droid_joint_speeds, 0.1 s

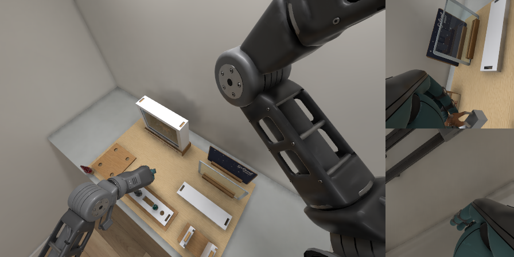R joints 100 3 0 118 0 -71 1, 303 -250 1040, 93 -5 36, -36 0 93, 96, tips 15 -12 123, 21 106 124, 4 106 125, -13 107 122. L joints 35 34 -53 113 60 -59 -58, 472 2 160, 48 -13 -87, 26 97 0, 11, tips 15 -33 124, 23 -60 125, 7 -59 125, -10 -43 56. Torso joints 547. Base. Head -36 57. Camera 217 -41 768, 44 -32 -84, -58 -81 0

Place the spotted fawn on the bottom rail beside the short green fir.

[0.00, 0.00, 0.00, 0.00, 0.00, 0.00, 0.00, 0.00, 0.000, 0.000, 0.000, 0.000, 0.000, 0.000, 0.000, 0.000, 0.000, 0.000, 0.000, 0.000, -0.25, 0.10, 0.08, 0.56, -0.88, -0.20, 1.12, 1.00, 0.000, 0.000, 0.000, 0.000, 0.000, 0.000, 0.000, 0.000, 0.000, 0.000, 0.000, 0.000, 0.000, 0.000, 0.000, 0.00, 0.00, 0.00]
